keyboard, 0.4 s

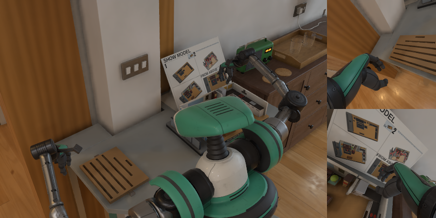R 314 933 1515, -3 100 0, -55 -1 83, 20, tips 15 29 124, 23 64 126, 7 64 125, -10 41 63, -22 40 57. L -382 926 887, 1 100 0, 8 0 -100, 32, tips 15 -23 125, 24 -70 126, 7 -70 125, -10 -40 66, -21 -39 60. Base. Camera 1070, -1 59 80, 100 1 0

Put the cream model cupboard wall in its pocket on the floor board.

R> r5 z6 thumb 0 -5 0 index 0 5 -1 middle 0 5 0 ring 0 -2 2 little 0 0 1
